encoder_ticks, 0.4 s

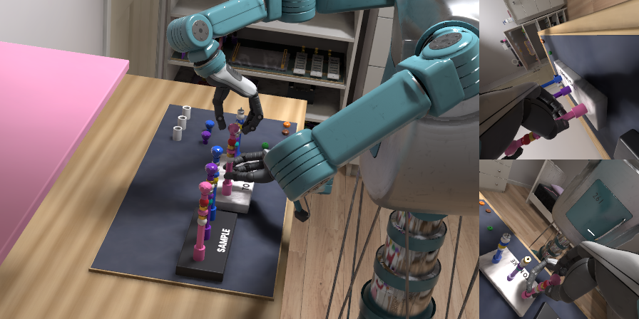R joints 88 -12 -93 42 114 -109 -130, 420 32 197, -1 0 -100, -99 -14 1, 32, tips 16 23 125, 21 70 125, 4 70 125. L joints 65 31 -124 114 -45 -61 36, 416 35 83, 93 0 -37, 0 100 0, 5, tips 15 -36 123, 21 -56 125, 5 -56 126. Torso joints 347. Base. Camera 305 1497 939, 6 -87 -49, -99 -12 10
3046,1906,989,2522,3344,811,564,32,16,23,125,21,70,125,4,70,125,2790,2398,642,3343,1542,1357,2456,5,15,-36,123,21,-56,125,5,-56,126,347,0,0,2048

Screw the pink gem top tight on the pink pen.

3048,1904,987,2520,3342,812,565,20,15,30,125,21,65,125,4,65,125,2787,2396,640,3338,1543,1360,2457,0,20,-67,108,19,-35,115,5,-44,119,346,0,0,2048
